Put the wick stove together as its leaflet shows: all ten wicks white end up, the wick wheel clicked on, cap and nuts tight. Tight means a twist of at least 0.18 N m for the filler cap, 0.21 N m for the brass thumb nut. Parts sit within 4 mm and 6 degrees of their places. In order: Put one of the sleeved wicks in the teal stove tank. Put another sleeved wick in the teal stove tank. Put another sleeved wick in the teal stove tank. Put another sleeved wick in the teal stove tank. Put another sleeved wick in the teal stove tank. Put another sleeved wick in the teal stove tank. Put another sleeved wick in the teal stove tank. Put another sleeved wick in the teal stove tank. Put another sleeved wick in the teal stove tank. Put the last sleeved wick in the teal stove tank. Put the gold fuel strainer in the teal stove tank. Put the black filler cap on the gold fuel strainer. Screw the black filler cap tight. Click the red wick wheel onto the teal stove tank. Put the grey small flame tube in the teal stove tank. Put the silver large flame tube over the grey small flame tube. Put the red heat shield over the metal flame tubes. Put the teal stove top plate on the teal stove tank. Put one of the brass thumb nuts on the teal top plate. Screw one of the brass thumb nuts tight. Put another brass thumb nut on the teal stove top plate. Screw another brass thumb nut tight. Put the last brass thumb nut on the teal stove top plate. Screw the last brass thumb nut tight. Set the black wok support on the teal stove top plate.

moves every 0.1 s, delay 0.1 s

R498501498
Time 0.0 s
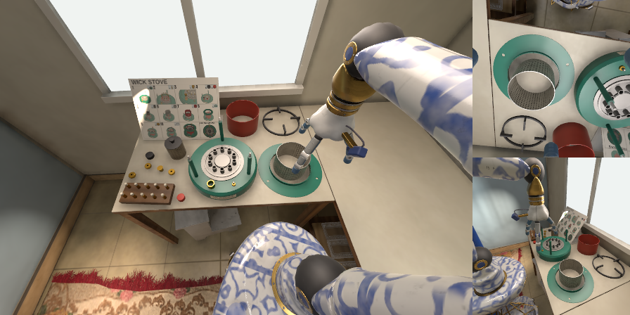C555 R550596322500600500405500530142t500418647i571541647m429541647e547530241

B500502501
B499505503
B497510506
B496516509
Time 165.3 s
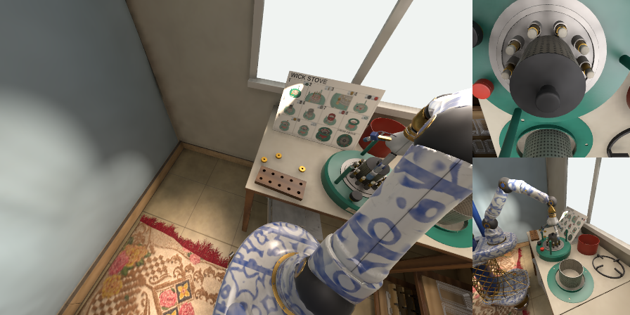C554 R634637344501600502575498566142t500393630i594554630m406554630e579548293

Rt500497496
Rt500499499
R500499502t500505504i496498503m505497504
R500492502t500510509i491495507m510494508
R500484501t500512510i489494509m511493509
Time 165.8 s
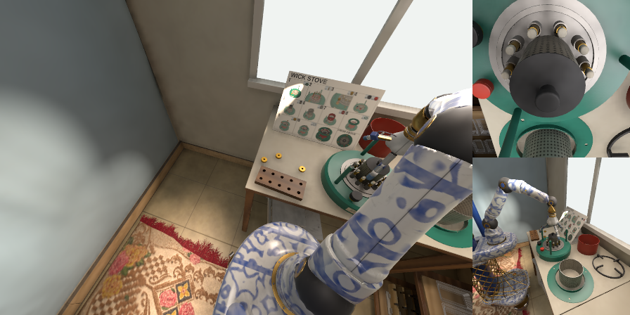C554 R634636344501600502575498566142t500393629i593554631m407554630e579547292

R500476501t500512510i489494508m510494508
R500473502t500506505i492495506m508496506
R500477502t500506504i493496505m507496505
R500485501t500503501i495497503m506497503
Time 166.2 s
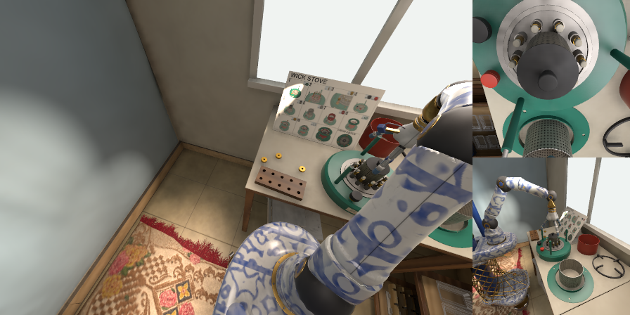C554 R634626344501600502575498566142t500406640i582547639m417548639e577546291

R501494501t500509504i488493506m513493506
Rt500501500i498499501m502499501
Rt500505502i492495504m508495504
Rt500501502i502501500m498501500
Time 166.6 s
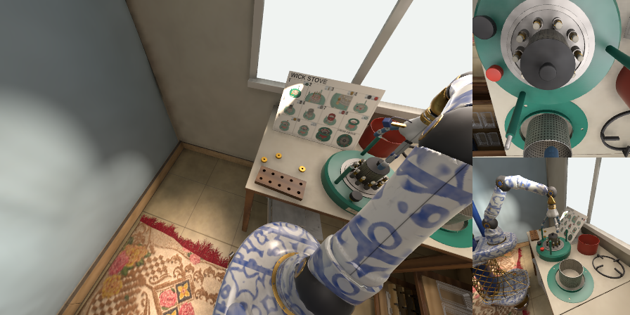C554 R635622344501600502575498566142t500411642i574543644m426543644e577545290

Rt500499500i504502498m496502498
hold
hold
B501497500
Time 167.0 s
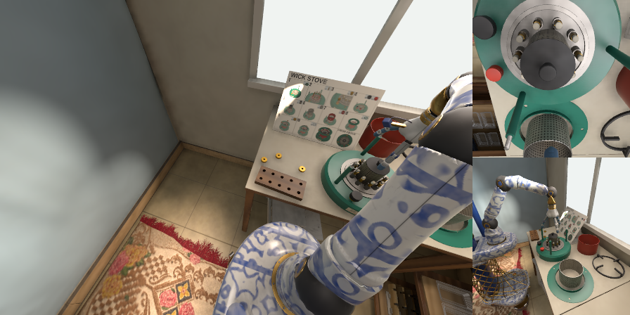C554 R635622344501600502575498566142t500411643i576544643m424544643e577545290

B503490500
B506480500
B509469500
B512460500
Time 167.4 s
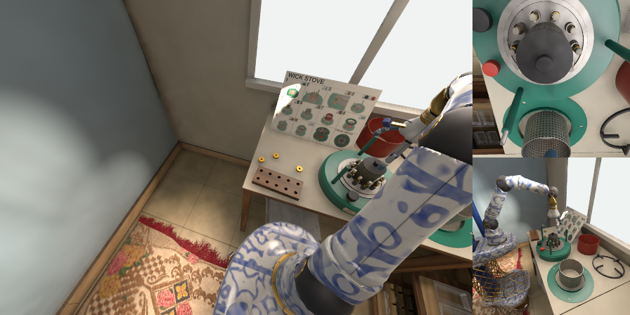C555 R635622343501600502575498566142t500410642i578545642m422545642e579545289

B515452500
B516446500
R509501495500500501500 B517441501
B517439501
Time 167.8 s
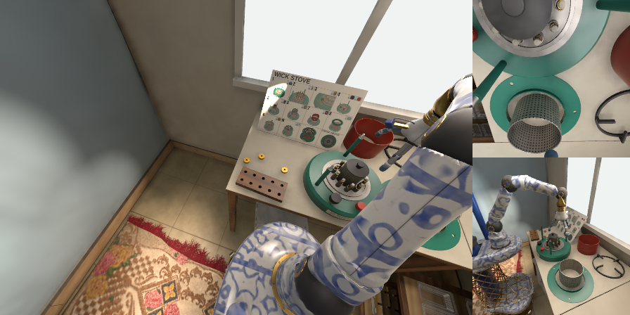C556 R638621339502600501575498566142t500410642i578545642m422545642e587543281

B518439500
B519441498
B518444498
B513450495
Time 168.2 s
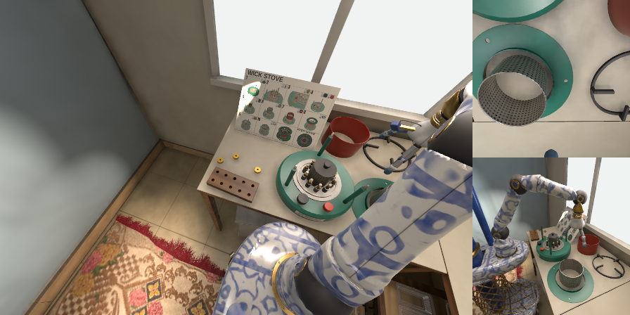C556 R634622335500600501575499566142t500410642i578545642m422545642e576541276

B511457496
B510467498
B506478499
B504490502
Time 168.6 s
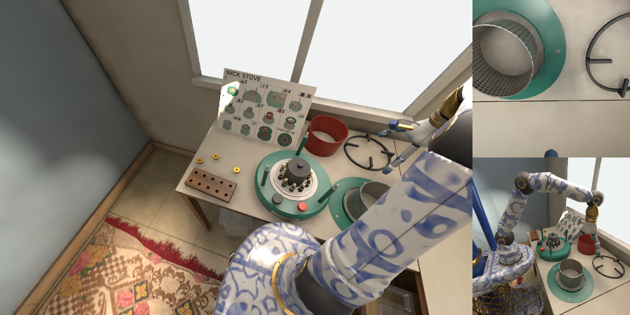C556 R632622335500600501575500566142t500410642i578545642m422545642e569540275

hold
hold
hold
hold
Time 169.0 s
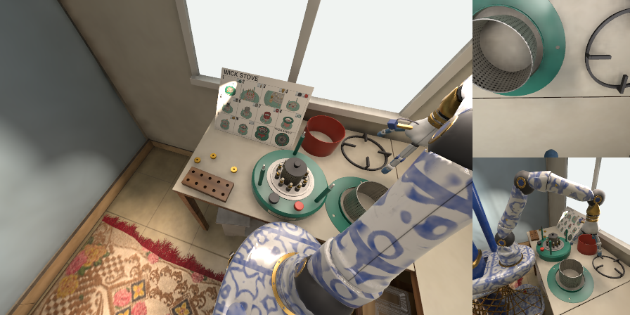C556 R632620335501600501575499566142t500410642i578545642m422545642e571539275

hold
hold
hold
R499502497
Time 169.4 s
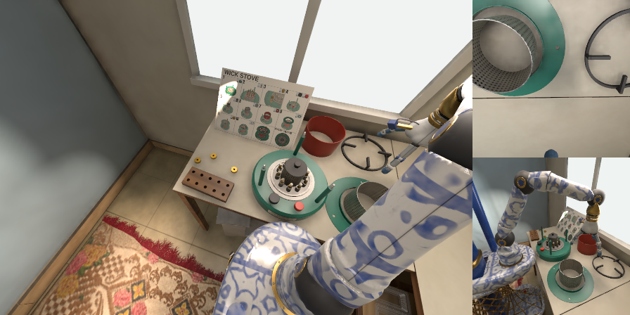C556 R632620335501600501575499566142t500410642i578545642m422545642e571539275

R497506493
R496510487
R495515480
R493520474
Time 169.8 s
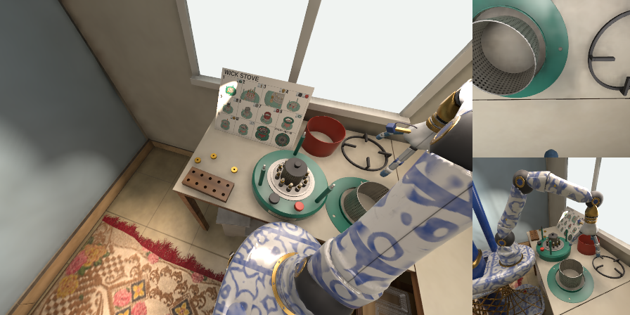C556 R631624331501600501575499566142t500410642i578545642m422545642e569538273

R491527469
R490531465500499501500
R491530466499499501500
R492528470
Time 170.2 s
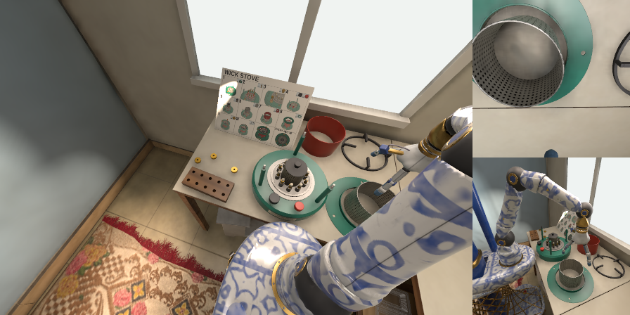C556 R627636318500600501575499567142t500410642i578545642m422545642e567535267

R494525477
R496521484
R497517491
R499512496
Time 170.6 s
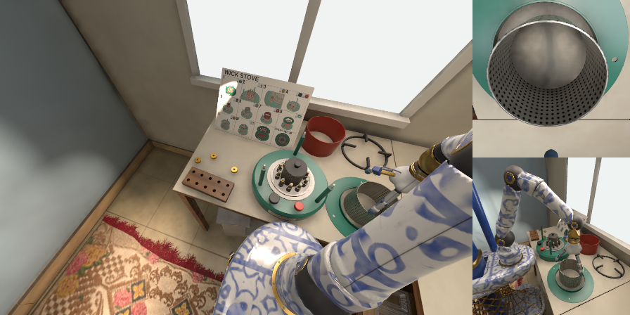C556 R625646309500600500575500567142t500410642i578545642m422545642e568536267

R500506498
hold
hold
hold
hold
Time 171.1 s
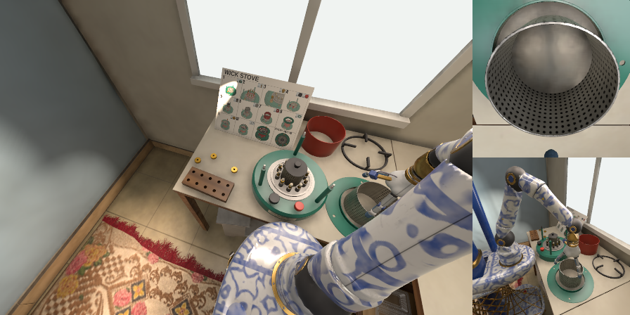C556 R625648309500600500575500567142t500410642i578545642m422545642e569536267

hold
R500500497
R500500496
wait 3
R501502499
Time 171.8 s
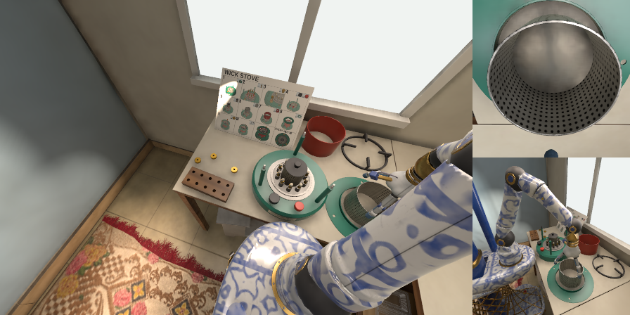C556 R625648308500600500575500567142t500410642i578545642m422545642e569536267

R502504500
R503510500
R502514499499499500500
R501513499
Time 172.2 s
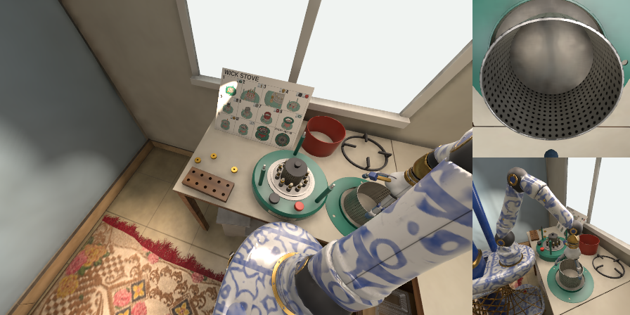C556 R626652309500600499574500567142t500410642i578545642m422545642e571537269

R499510499500500500500
R499505498
R500502498
hold
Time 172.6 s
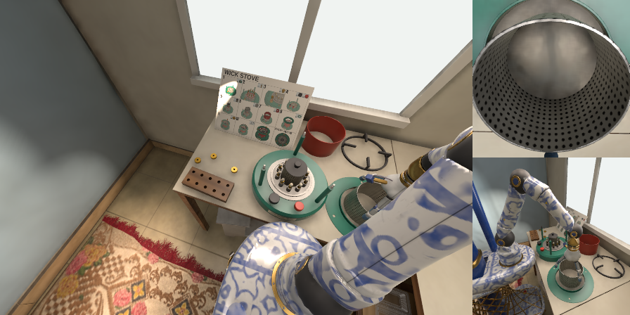C556 R626655309500600499574500567142t500410642i578545642m422545642e572538270

hold
Rt500504502i498499501m501499501
R500501498t500506504i496498503m503498503
hold
R499501499m504498503
R499501499t500502501i496498503m506497503
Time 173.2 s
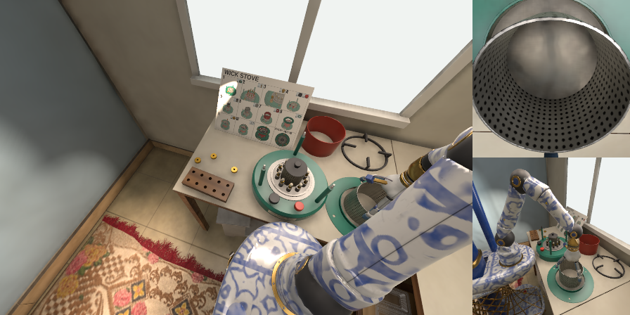C556 R626655309500600499574500567142t500416646i575543644m424543644e572538271

Rt500502501i495497502m507496502
Rt500503501i495497502
Rt500503500i495497500m504498500
Rt500504500i499500500m500501500
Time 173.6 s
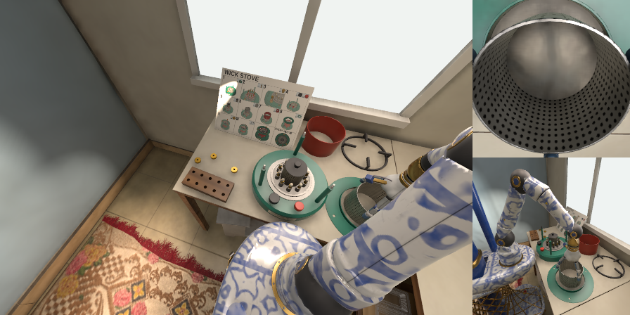C556 R626655309500600499574500567142t500419647i569540646m431540646e572538271

Rt500502501i495497502m506497502
Rt500511504i483490506m519489505
Rt500520505i470482506m532481505
Rt500525505i466481505m534480504
R500499498
R500493498
R500484499m533480504
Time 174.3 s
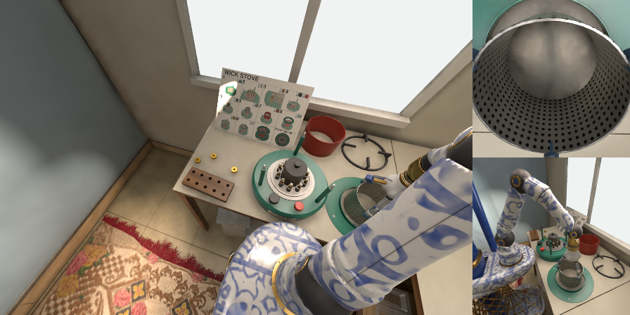C556 R626655309500600499574501567139t500422648i567539647m434539647e572538270

R498474500
R496465500
R493455504
R488449509
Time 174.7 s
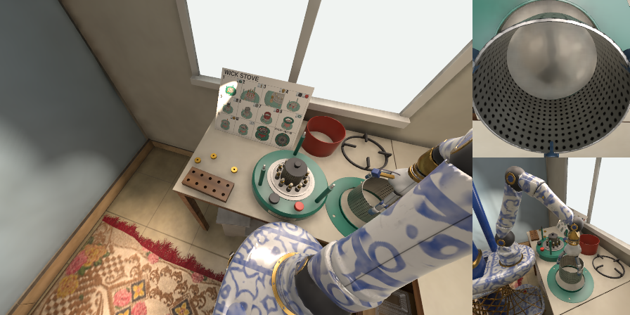C556 R625641310500600500574500567139t500422648i567539647m433539647e565534264

R479449516
R471452523
R463460530
R456469534
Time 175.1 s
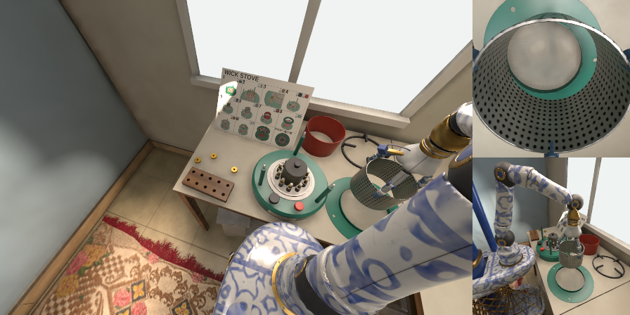C556 R615619319500600499574500567139t500422648i567539647m433539647e556531259

R450474533
R446475528
R443476520501500501500
R441476513
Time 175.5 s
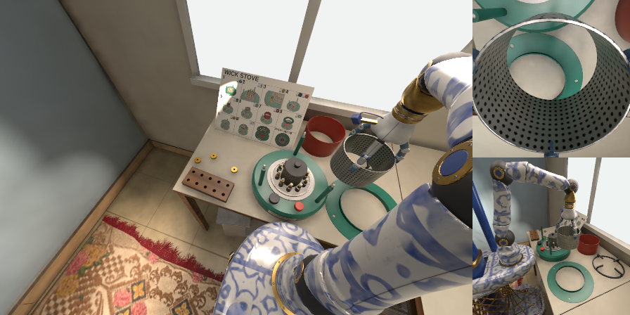C556 R596609331501600499574500567139t500422648i567539647m433539647e552530257

R439478506
R439484501
R443503498
R452523498
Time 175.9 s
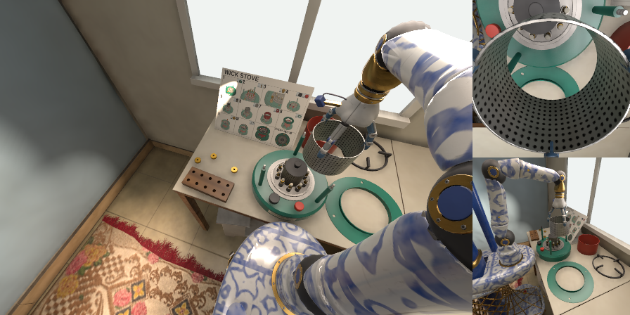C556 R566600335501600500574500567139t500422648i567539647m433539647e545528250

R468536498
R483540498
R492536498
R496529498
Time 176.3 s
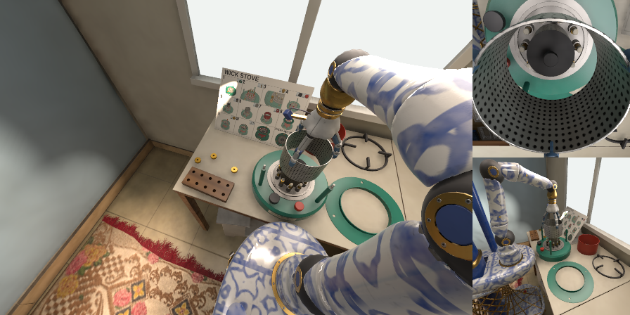C556 R554613334500600499574500567139t500422648i567539647m433539647e544528251

R498520498
R500513498
R500506498
hold
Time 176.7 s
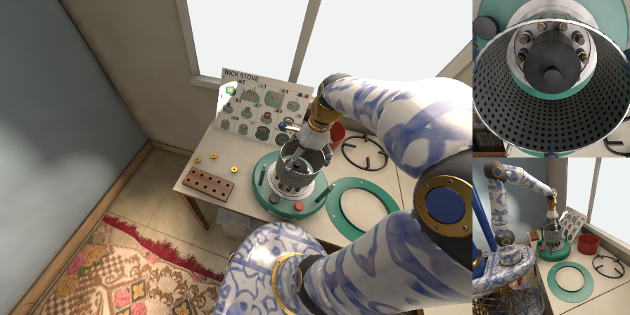C556 R554624334500600499574501567139t500422648i567539647m433539647e545529254

hold
R499501498
R499503498501500499500
R499507498
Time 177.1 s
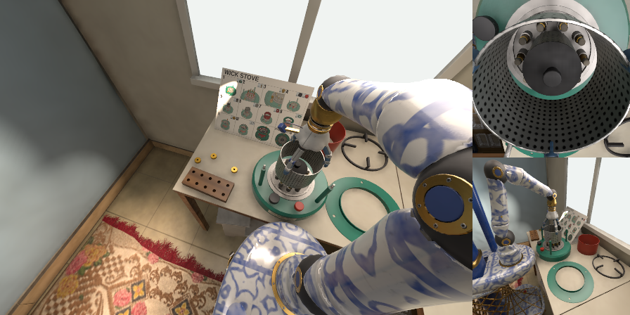C556 R553624334500600500574500567139t500422648i567539647m433539647e545529254

R499510498
R499513499
R499516499
R499516498
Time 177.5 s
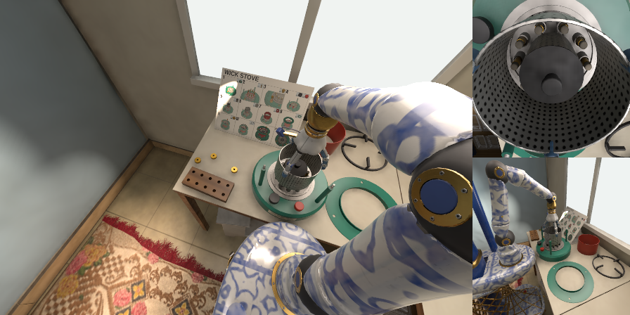C556 R553630334500600500574500567139t500422648i567539647m433539647e545529256

R500513498
R500511498
R499510498
R499508499
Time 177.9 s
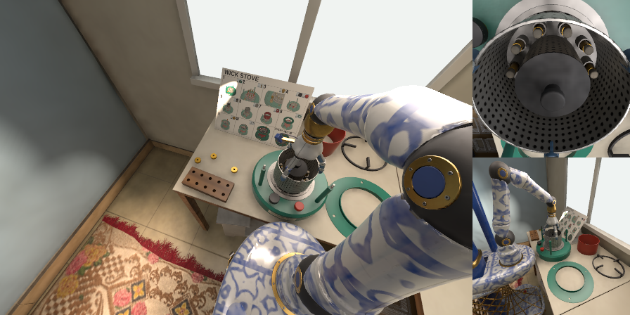C556 R553636334500600500574500567139t500422648i567539647m433539647e546530259

R500506499
R500504499
R499502498
hold
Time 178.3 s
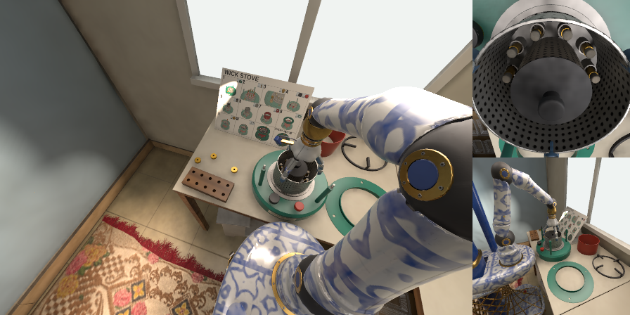C556 R553638334500600500574500567139t500422648i567539647m433539647e546530260

Rt500522505i467482505m533479504
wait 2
Rt500511503i483491504m517489504
Rt500501500i500500501m500501500
Rt500499500i501500500m499501500
Rt500499500i501501500
Rt500498500i501500500m499500501
R500498499t500498500i501501500m499501501
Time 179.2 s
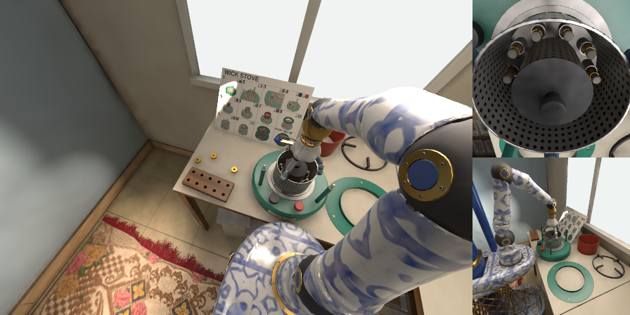C556 R553638334500600500574500567142t500419647i570541647m431540646e546530260

R500493499t500491495i508504495m492505496
R500486499t500487491i512507491m487507491
R503477502500499500500t500483488i516509488m484509488
R507471507500498500500t500483487i516509488m484509488
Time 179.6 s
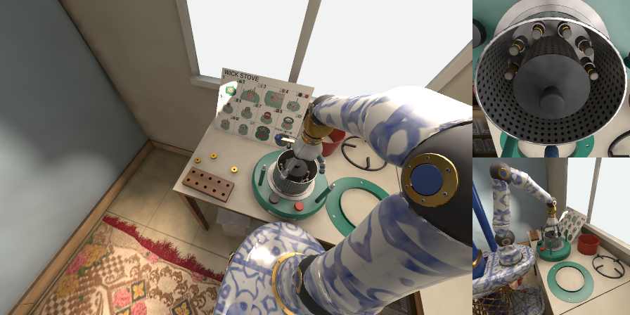C556 R554633334500600500574499567142t500409641i578545642m422545642e545529257

R517471518500496500500
R526474527500493500500t500495495
R532481533500491500500t500499499
R534487536500491500500
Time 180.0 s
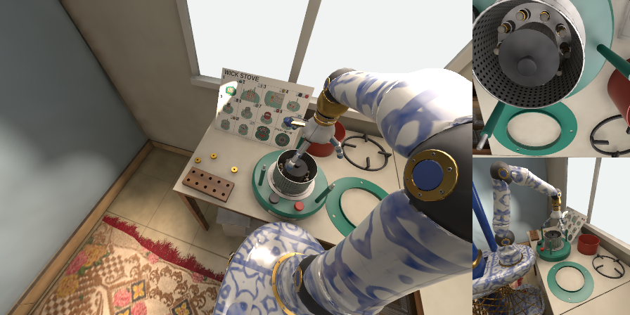C556 R562621344500600500568500573142t500395630i590552632m409552632e548531264

R535492537500491499500
R535495537500491499500
R535497537500491500500
R535499537501491500500
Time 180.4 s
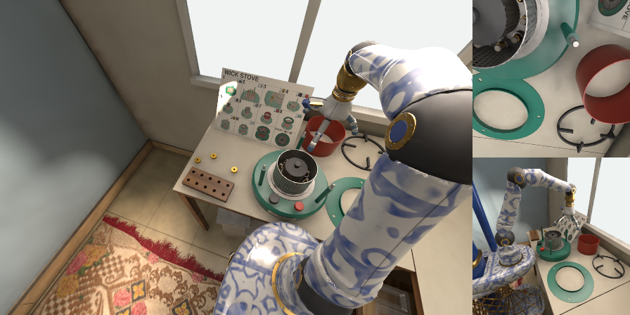C556 R578616361500600499557501582142t500395631i590552632m409553632e556539281

R535502536501491499500
R534505534501491499500
R534514527501489499500
R531524518501488499500
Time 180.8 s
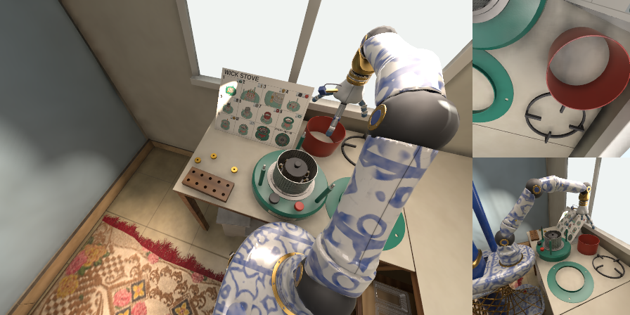C556 R591616376499600499547501588142t500395631i590552632m409553632e564549294

R523536513501489500500
R514545513501492500500
R506546513501495499500
R500542513
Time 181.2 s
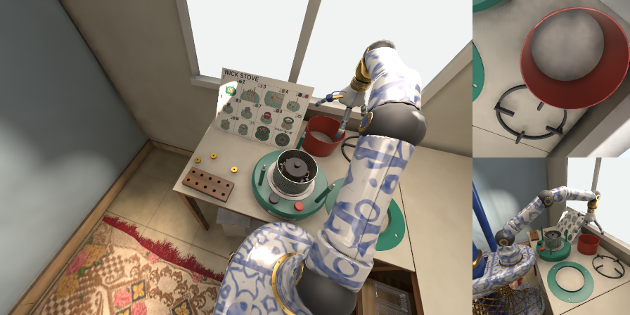C556 R602633386499600499532501595142t500395631i590552632m409553632e572565306

R494533511
R489524509
R491516504
R497512500
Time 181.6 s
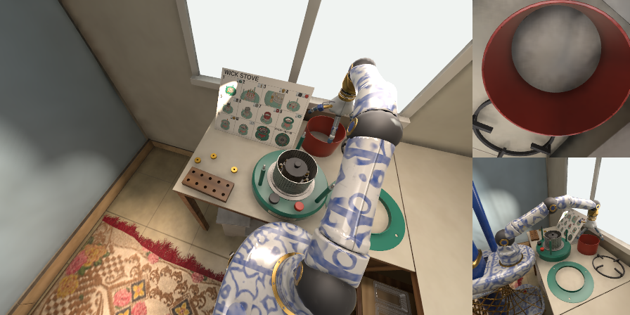C556 R601645391500600499531501595142t500395631i590552632m409553632e572571311

R499507497
hold
R498501495
hold
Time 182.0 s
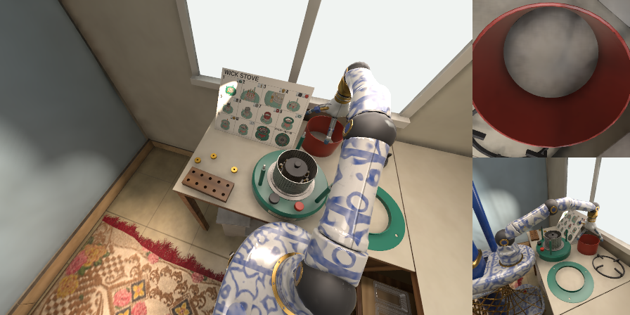C556 R600648393500600499531501595142t500395631i590552632m409553632e572573312

hold
hold
R500502495
R501504495
R501508495
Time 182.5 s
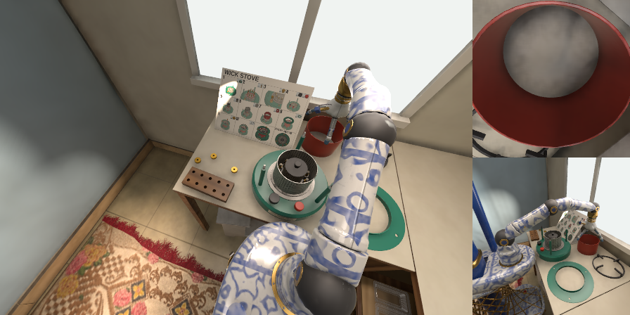C556 R601649393500600500531500595142t500395631i590552632m409553632e572574312

R501512495
R500512495
R499509495
hold
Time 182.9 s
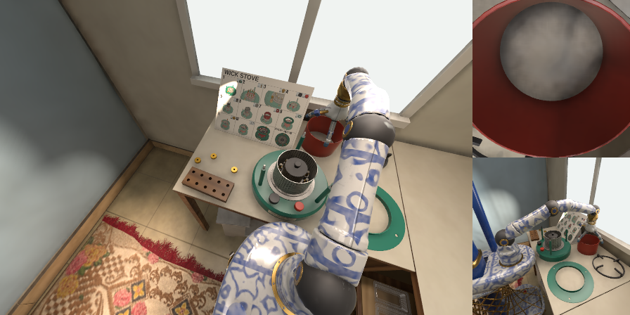C556 R602653393500600499531501595142t500395631i590552632m409553632e573575313

R498502495
hold
hold
Rt500504503i497498502m502499501
R498501495t500506505i495497504m504497503
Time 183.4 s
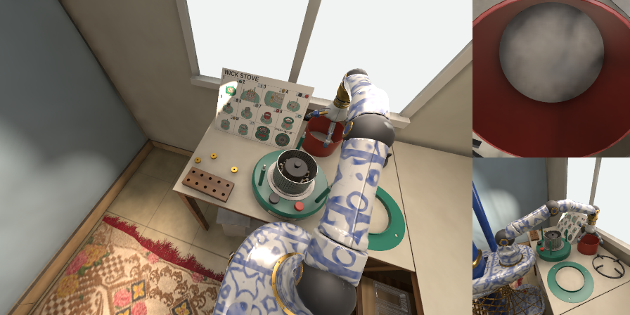C556 R602653393500600500531500595142t500395631i590552632m409553632e573575312

Rm504497503
Rt500505504i496498503m504497503
Rt500505504m504498503
Ri494497504
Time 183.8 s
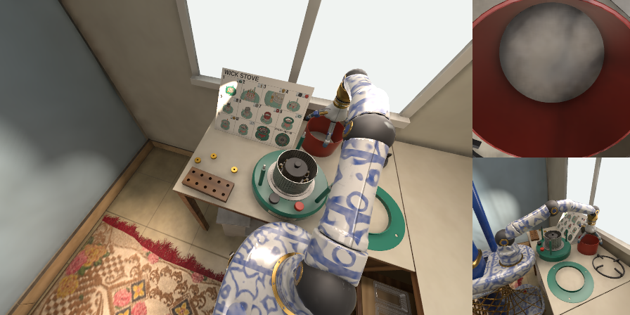C556 R601653393500600500531500595142t500402636i585549636m413550635e573575312

Rt500504503i495497504m505497504
Rt500505503i495497504m505497504
Rt500505503i501500500m505497504
Rt500500499i501500499m504498503
